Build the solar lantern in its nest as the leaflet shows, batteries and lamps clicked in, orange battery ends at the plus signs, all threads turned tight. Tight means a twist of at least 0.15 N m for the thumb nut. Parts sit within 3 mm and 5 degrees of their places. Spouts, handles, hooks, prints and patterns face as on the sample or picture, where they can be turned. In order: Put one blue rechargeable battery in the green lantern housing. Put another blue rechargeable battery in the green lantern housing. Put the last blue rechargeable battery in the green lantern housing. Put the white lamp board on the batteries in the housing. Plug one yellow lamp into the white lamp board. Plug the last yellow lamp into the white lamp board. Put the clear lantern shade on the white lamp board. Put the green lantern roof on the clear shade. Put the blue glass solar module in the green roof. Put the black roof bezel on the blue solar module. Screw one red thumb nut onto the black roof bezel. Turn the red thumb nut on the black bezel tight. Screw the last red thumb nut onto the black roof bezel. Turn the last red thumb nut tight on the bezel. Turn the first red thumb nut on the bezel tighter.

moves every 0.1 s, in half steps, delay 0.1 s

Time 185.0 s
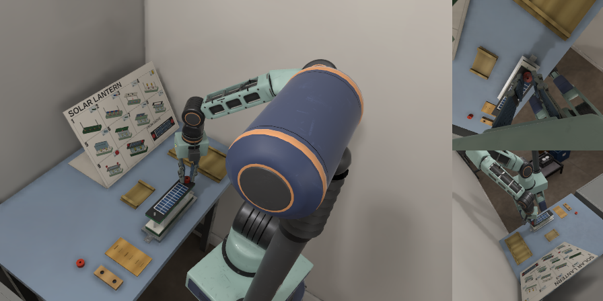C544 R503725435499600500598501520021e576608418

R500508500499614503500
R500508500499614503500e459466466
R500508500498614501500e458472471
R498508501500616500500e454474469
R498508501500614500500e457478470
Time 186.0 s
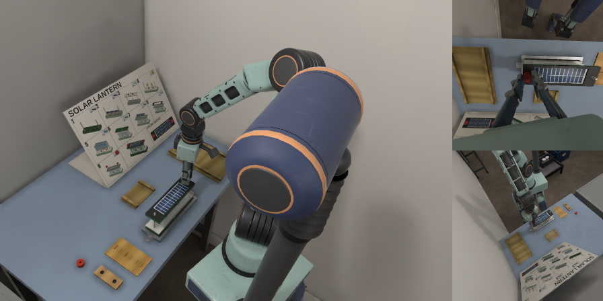C544 R503725435500600501457500410021e552591399

R499508503498614501500
R499508503498616501500
R499508503499616503500
R499508503499614503500e485498495
R499508503499614503500e487500498
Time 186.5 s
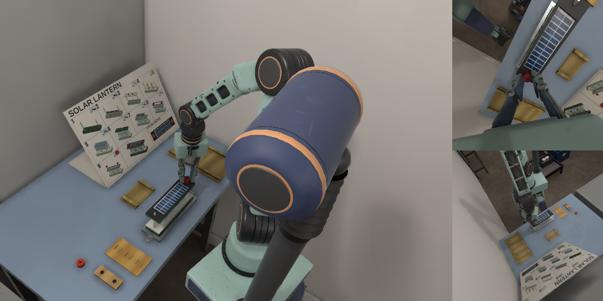C544 R503725435500600500400500493021e545590395

R499508503499616503500
R501508502499614503500
R502508503499612503500
R502508503499614503500
R501508502501614502500
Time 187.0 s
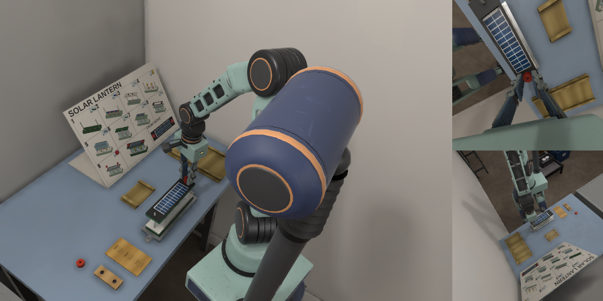C544 R503725435500600499436500577021e541589393

R501508502500614500500
R501508502500614500500e490502499
R501508502500614500500
R501508502498616501500
R500508500500608500500
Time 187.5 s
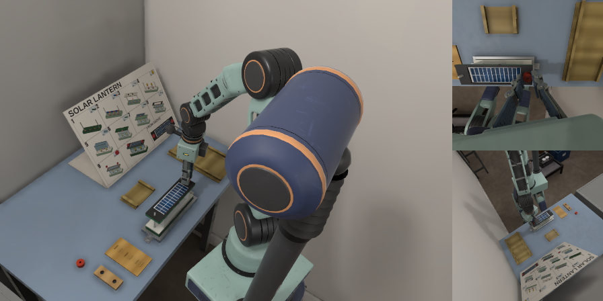C544 R503725435499600500536501593021e538589390

R500508500500582500500
R502508499498552501500
R502508499498538501500
R500508500500536500500
R500508500500536500500
